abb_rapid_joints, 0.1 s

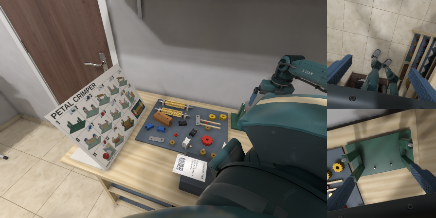R joints 97 109 -107 63 -87 77 14, 169 -761 146, 3 -3 -100, -87 -50 -1, 110. L joints 103 76 -88 121 -80 101 -105, 360 329 298, 0 0 -100, 49 -87 0, 110. Torso joints 499. Base. Head -42 41. Camera 92 -56 585, 56 -51 -66, -67 -74 0
T_ROB_R: MoveAbsJ [96.8,108.5,-107.3,62.6,-86.7,77.0,14.3], vmax, fine, tool0;
T_ROB_R: g_MoveTo 110.0;
T_ROB_L: MoveAbsJ [103.0,76.4,-87.8,121.0,-79.7,100.9,-105.1], vmax, fine, tool0;
T_ROB_L: g_MoveTo 110.0;
Set_torso [498.6];
Set_base [0.0,0.0,0.0];
Set_head [-42.0,41.0];

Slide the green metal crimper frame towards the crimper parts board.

T_ROB_R: MoveAbsJ [97.2,104.8,-112.2,57.5,-83.5,74.3,11.9], vmax, fine, tool0;
T_ROB_L: MoveAbsJ [103.0,76.3,-87.8,120.9,-79.7,100.9,-105.1], vmax, fine, tool0;
